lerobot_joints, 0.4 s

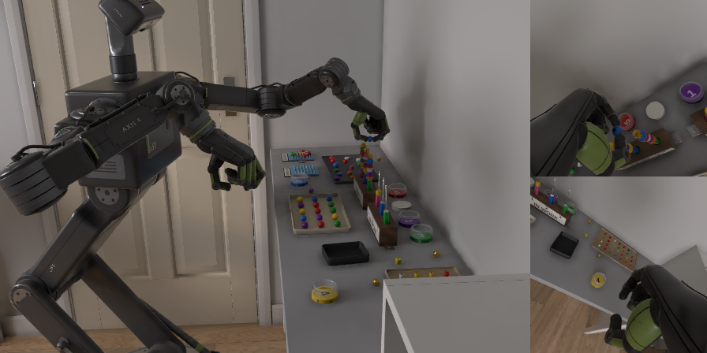R joints 82 81 -58 132 81 -81 43, 391 -286 238, 0 1 -100, 99 16 0, 13, tips 17 27 106, 18 67 107, 7 44 74, -10 40 66, -21 39 60. L joints 73 38 -52 87 42 -95 52, 607 268 188, -2 1 -100, -94 -35 2, 4, tips 17 -32 106, 18 -60 108, 6 -43 71, -10 -41 63, -21 -39 57. Torso joints 375. Base. Camera 729 -1329 660, -24 91 -34, 97 25 -4
{"right_j1.pos": 82.2, "right_j2.pos": 80.5, "right_j3.pos": -57.7, "right_j4.pos": 132.2, "right_j5.pos": 80.7, "right_j6.pos": -81.2, "right_j7.pos": 42.7, "right_grip.pos": 13, "right_thumb_x.pos": 17.2, "right_thumb_y.pos": 27.2, "right_thumb_z.pos": 106.5, "right_index_x.pos": 17.5, "right_index_y.pos": 66.6, "right_index_z.pos": 107.5, "right_middle_x.pos": 6.6, "right_middle_y.pos": 43.7, "right_middle_z.pos": 74.0, "right_ring_x.pos": -9.6, "right_ring_y.pos": 40.0, "right_ring_z.pos": 65.9, "right_little_x.pos": -21.4, "right_little_y.pos": 38.5, "right_little_z.pos": 59.9, "left_j1.pos": 72.7, "left_j2.pos": 38.3, "left_j3.pos": -52.4, "left_j4.pos": 86.8, "left_j5.pos": 42.2, "left_j6.pos": -95.4, "left_j7.pos": 52.0, "left_grip.pos": 4, "left_thumb_x.pos": 17.3, "left_thumb_y.pos": -32.4, "left_thumb_z.pos": 105.8, "left_index_x.pos": 18.0, "left_index_y.pos": -59.7, "left_index_z.pos": 108.3, "left_middle_x.pos": 6.0, "left_middle_y.pos": -43.4, "left_middle_z.pos": 70.6, "left_ring_x.pos": -10.3, "left_ring_y.pos": -41.0, "left_ring_z.pos": 62.8, "left_little_x.pos": -21.5, "left_little_y.pos": -39.4, "left_little_z.pos": 56.8, "t1.pos": 374.6, "forward.pos": 0.0, "left.pos": 0.0, "turn_left.pos": 0.0}

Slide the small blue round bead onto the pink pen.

{"right_j1.pos": 82.3, "right_j2.pos": 80.6, "right_j3.pos": -57.6, "right_j4.pos": 132.2, "right_j5.pos": 80.8, "right_j6.pos": -81.2, "right_j7.pos": 42.7, "right_grip.pos": 14, "right_thumb_x.pos": 17.1, "right_thumb_y.pos": 26.6, "right_thumb_z.pos": 106.4, "right_index_x.pos": 17.5, "right_index_y.pos": 66.6, "right_index_z.pos": 107.4, "right_middle_x.pos": 6.6, "right_middle_y.pos": 43.8, "right_middle_z.pos": 73.6, "right_ring_x.pos": -9.6, "right_ring_y.pos": 40.6, "right_ring_z.pos": 65.4, "right_little_x.pos": -21.3, "right_little_y.pos": 38.6, "right_little_z.pos": 59.9, "left_j1.pos": 75.5, "left_j2.pos": 24.3, "left_j3.pos": -57.6, "left_j4.pos": 77.9, "left_j5.pos": 37.2, "left_j6.pos": -95.7, "left_j7.pos": 57.9, "left_grip.pos": 4, "left_thumb_x.pos": 17.3, "left_thumb_y.pos": -32.8, "left_thumb_z.pos": 105.5, "left_index_x.pos": 18.1, "left_index_y.pos": -58.5, "left_index_z.pos": 107.5, "left_middle_x.pos": 5.9, "left_middle_y.pos": -43.5, "left_middle_z.pos": 71.1, "left_ring_x.pos": -10.0, "left_ring_y.pos": -41.1, "left_ring_z.pos": 63.1, "left_little_x.pos": -21.1, "left_little_y.pos": -39.4, "left_little_z.pos": 56.7, "t1.pos": 374.1, "forward.pos": 0.1, "left.pos": -0.1, "turn_left.pos": 0.0}
